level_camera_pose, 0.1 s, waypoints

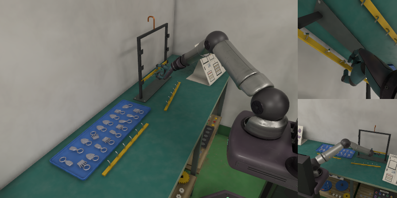R 32 585 1266, -94 -2 33, -3 100 -4, 14, tips 18 27 107, 18 68 108, 7 43 72, -10 40 61, -22 39 56. Base. Camera 1496, -1 54 84, 100 1 0
R508646567406498533497600496014t500500500i500500500m500500500r500500500l500500500 B500500500

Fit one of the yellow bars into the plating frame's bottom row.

R509646566406498533497600496014m500500502r500501506l500500502
